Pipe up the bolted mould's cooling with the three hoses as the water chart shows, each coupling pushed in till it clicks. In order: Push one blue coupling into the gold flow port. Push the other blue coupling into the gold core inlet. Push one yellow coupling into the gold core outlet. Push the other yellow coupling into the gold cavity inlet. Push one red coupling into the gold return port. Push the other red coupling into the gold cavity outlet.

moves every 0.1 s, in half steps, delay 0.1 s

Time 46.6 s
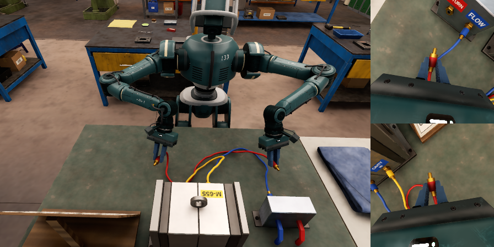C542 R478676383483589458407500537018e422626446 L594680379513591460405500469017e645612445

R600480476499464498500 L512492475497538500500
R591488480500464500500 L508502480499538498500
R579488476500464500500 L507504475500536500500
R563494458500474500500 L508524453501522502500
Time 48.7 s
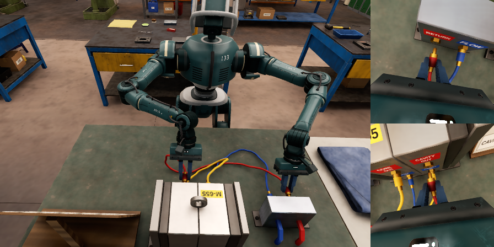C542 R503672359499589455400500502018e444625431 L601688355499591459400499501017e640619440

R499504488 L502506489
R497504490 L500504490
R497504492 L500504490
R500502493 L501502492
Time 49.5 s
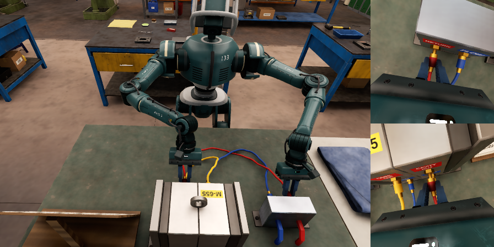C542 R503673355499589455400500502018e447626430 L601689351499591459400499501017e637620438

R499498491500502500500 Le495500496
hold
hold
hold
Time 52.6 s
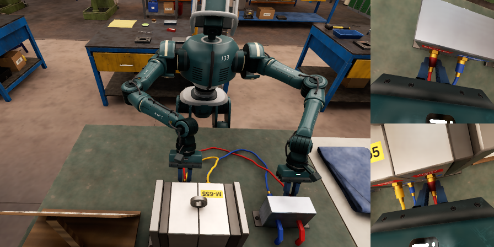C542 R503673352499589455400500502018e448625429 L601689349499591458400500501017e635620436

R501500502
hold
hold
hold
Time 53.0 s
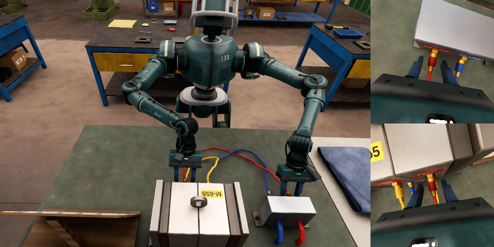C542 R503673352499589455400500502045e448625429 L601689349499591458400500501044e635620436

R500496503 L500496503
R499482513 L500478510
R499466523 L502456520
R499450533 L507434537
R497444544 L509426550
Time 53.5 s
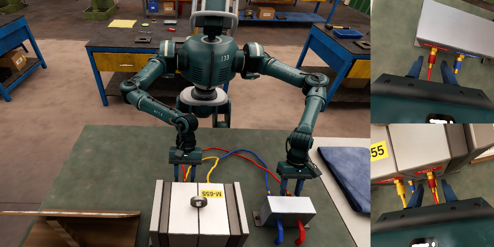C542 R502669354499589455400500502045e447623430 L601685351499591458400500501044e638618438

R492448555 L513426560
R486458564 L517430566
R482464569e457476526 L521432568500502500500
R482470569e457480526 L521434568e542480556
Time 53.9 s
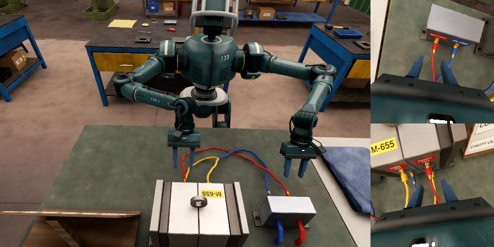C542 R501659365499589454400500502045e440619433 L604670362499591458400499501044e647611447

R482472569 L522436570502500499500e536476555
R483474563 L519436565
R487482551 L516454554
R490486534 L512464538
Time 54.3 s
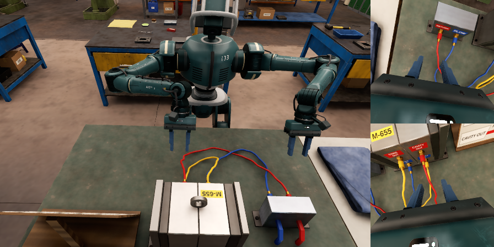C542 R497653379499589454400500502045e431616438 L608656376499591458400500502044e655608459

R494494516 L507484520
hold
hold
hold
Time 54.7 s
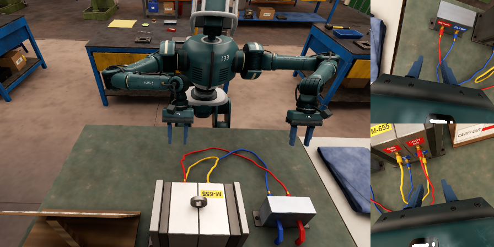C542 R495651384499589454400500502045e429615440 L610651382499591458400500502044e657607463

L500500500
hold
hold
hold
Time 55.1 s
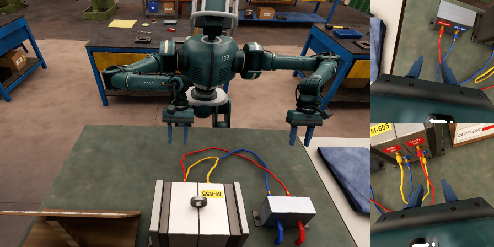C542 R495651384499589455400500502045e429615440 L610651381499591458400500502044e657607463

hold
hold
hold
hold
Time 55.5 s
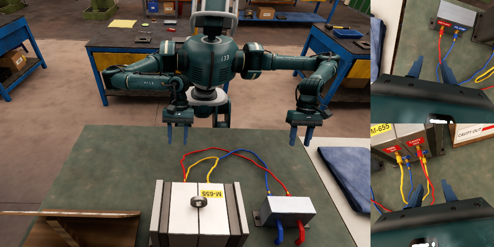C542 R495651384499589455400500502045e429615440 L610651381499591458400500502044e657607463

done
